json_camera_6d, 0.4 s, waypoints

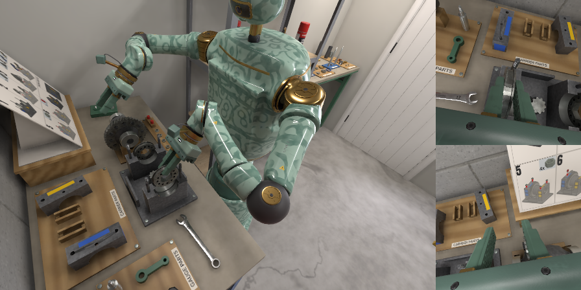R -399 -133 707, -66 74 12, -58 -60 55, 40. L -162 73 624, -62 77 18, -58 -60 55, 15. Base. Camera 1501, 11 -72 -68
{"right": {"position": [-0.399, -0.133, 0.707], "rotation": [-0.482, -0.291, -0.826, -0.580, -0.601, 0.550], "gripper": 0.040}, "left": {"position": [-0.162, 0.073, 0.624], "rotation": [-0.530, -0.231, -0.816, -0.582, -0.601, 0.549], "gripper": 0.015}, "base": [0.000, 0.000, 0.000]}

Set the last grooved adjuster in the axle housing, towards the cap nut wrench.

{"right": {"position": [-0.399, -0.133, 0.707], "rotation": [-0.482, -0.291, -0.827, -0.580, -0.601, 0.550], "gripper": 0.040}, "left": {"position": [-0.167, 0.094, 0.644], "rotation": [-0.529, -0.233, -0.816, -0.582, -0.601, 0.548], "gripper": 0.000}, "base": [0.000, 0.000, 0.000]}
